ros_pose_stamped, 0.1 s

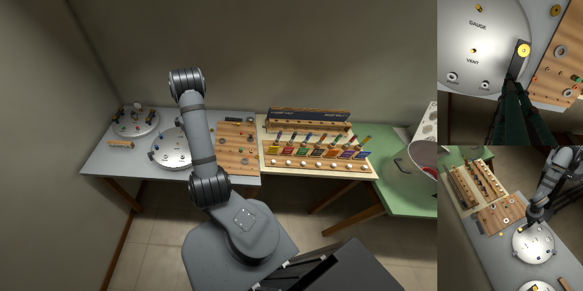R 590 -26 112, -1 0 -100, 47 -88 0, 24. Base. Head -28 51. Camera 7 133 832, 55 -29 -78, -47 -88 0
pose: {position: {x: 0.5899, y: -0.0259, z: 0.1120}, orientation: {x: -0.970, y: -0.244, z: 0.002, w: 0.001}}
gripper: {position: 0.0243}
base: {forward: 0.0000, left: 0.0000, turn_left: 0.000}
head: {pan: -0.490, tilt: 0.893}

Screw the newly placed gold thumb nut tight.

pose: {position: {x: 0.5890, y: -0.0253, z: 0.1120}, orientation: {x: -1.000, y: 0.006, z: 0.002, w: -0.001}}
gripper: {position: 0.0150}
